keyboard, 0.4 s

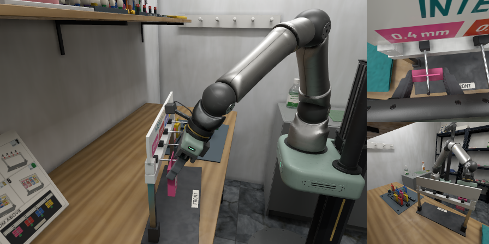R -22 356 539, -47 88 6, 11 -1 99, 51. Base. Camera 573, 0 38 92, 100 -1 0

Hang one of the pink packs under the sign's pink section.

> a15 f6 w2 z13
